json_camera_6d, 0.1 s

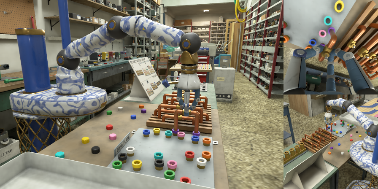R 177 60 773, 3 95 31, 30 -31 90, 11, tips 0 -30 146, 5 2 146, -5 2 145. Base. Camera 338, -1 -97 -24
{"arm": {"position": [0.177, 0.060, 0.773], "rotation": [-0.954, -0.064, 0.292, 0.297, -0.310, 0.903], "gripper": 0.011, "thumb": [0.000, -0.030, 0.146], "index": [0.005, 0.002, 0.146], "middle": [-0.005, 0.002, 0.145]}, "base": [0.000, 0.000, 0.000]}

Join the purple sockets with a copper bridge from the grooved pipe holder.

{"arm": {"position": [0.178, 0.061, 0.773], "rotation": [-0.954, -0.063, 0.292, 0.297, -0.310, 0.903], "gripper": 0.020, "thumb": [0.000, -0.009, 0.137], "index": [-0.019, -0.011, 0.126], "middle": [0.019, -0.011, 0.126]}, "base": [0.000, 0.000, 0.000]}
